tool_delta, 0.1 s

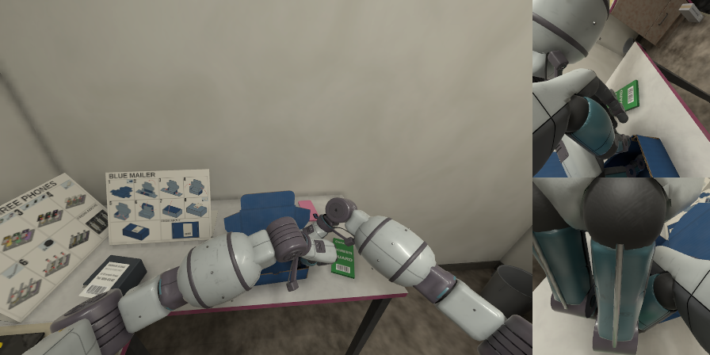R 131 651 482, 1 100 -1, -100 1 -1, 4, tips 20 47 152, 29 69 154, 5 73 152. L 158 585 433, -3 90 43, -99 3 -13, 20, tips 18 -38 153, 30 -78 155, 5 -79 155. Base. Head -1 31. Camera 674, 0 52 86, 100 0 0

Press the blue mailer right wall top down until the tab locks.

R499501502500500499496t505519494i500486494m501495498 L501500510501501500499t507500501i500499500m500500500 B500500500
